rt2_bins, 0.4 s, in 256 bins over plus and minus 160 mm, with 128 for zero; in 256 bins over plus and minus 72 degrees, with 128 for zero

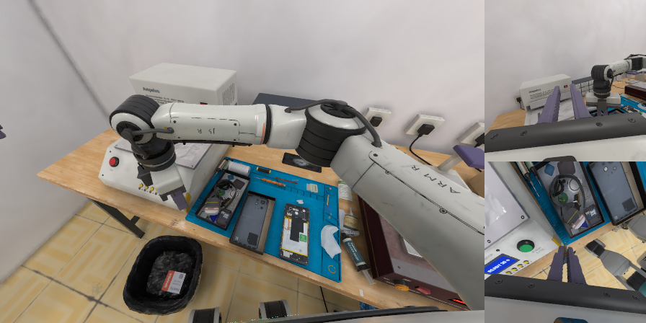R 394 140 90, 0 1 -100, -90 -44 -1, 9. L 377 345 354, 73 -68 1, -68 -73 0, 24. Base. Head -5 46. Camera 150 -7 487, 69 -6 -72, -9 -100 0

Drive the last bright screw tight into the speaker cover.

0 128 128 133 128 128 128 255 128 128 128 128 128 128 207 128 128 128 128 128
